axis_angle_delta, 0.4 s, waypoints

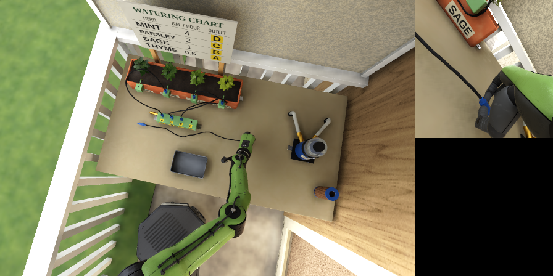R 143 -772 23, -20 -32 -93, 60 -79 14, 3, tips 18 34 106, 18 58 108, 7 45 62, -10 43 55. Base. Camera 154 -510 1234, 12 -10 -99, -69 -73 -1

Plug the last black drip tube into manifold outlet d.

position: 4.2 1.9 1.5; rotation: 0.57 -0.82 0.02 17.0; gripper: 0.0; thumb: 0.1 0.7 -0.3; index: 0.1 -0.8 -0.4; middle: 0.0 0.0 0.1; ring: 0.0 -0.1 0.0
base: 0.0 0.0 0.0
